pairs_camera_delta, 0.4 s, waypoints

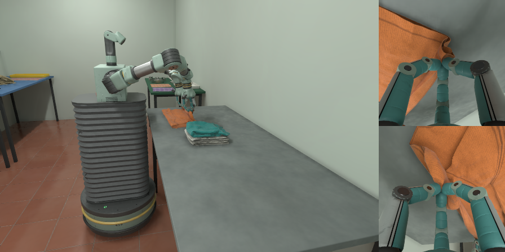R 7 -107 1506, 13 93 36, -68 -18 71, 2, tips 0 -10 143, 7 4 143, -7 3 143. L -47 -167 1800, 20 91 37, 27 -41 87, 0, tips 0 9 143, 5 -6 143, -4 0 141. Base. Camera 473, 2 -95 -32

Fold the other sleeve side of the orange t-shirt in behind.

R: position x=-24 y=+23 z=+1 rotation rx=+0.5 ry=+0.9 rz=-2.6 grip=+11 thumb thumb_x=+0 thumb_y=+18 thumb_z=-11 index index_x=-23 index_y=-13 index_z=-18 middle middle_x=+23 middle_y=-12 middle_z=-17 | L: position x=-11 y=+7 z=+0 rotation rx=+0.7 ry=+1.1 rz=-3.2 grip=+15 thumb thumb_x=+0 thumb_y=-18 thumb_z=-11 index index_x=-21 index_y=+15 index_z=-19 middle middle_x=+20 middle_y=+10 middle_z=-16 | base forward=+0 left=+0 turn_left=+0.0
